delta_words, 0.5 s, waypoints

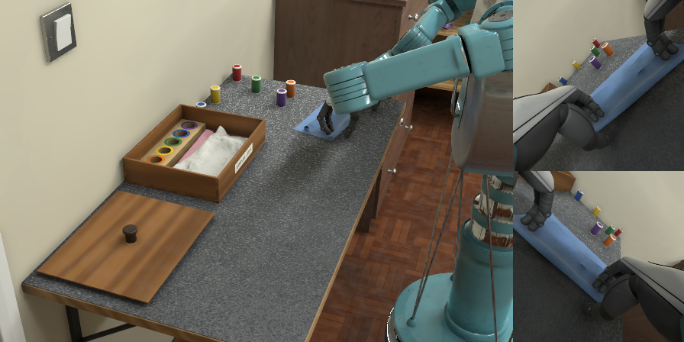R 313 830 1693, -2 100 0, -87 -2 50, 32, tips 15 23 125, 22 71 126, 5 70 125. L 222 830 1537, -1 100 1, 87 2 -50, 32, tips 15 -23 124, 21 -70 125, 4 -71 125. Base. Camera 845, 1 53 85, 100 -1 0

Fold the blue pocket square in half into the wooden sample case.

R left 3 down 2 away 3 tipnear 1 tipright 1 close 19t501510500i499490500m500490500 L left 3 down 2 away 2 tipnear 1 tipright 1 close 16t501492500i500508500m500510500 B500500500
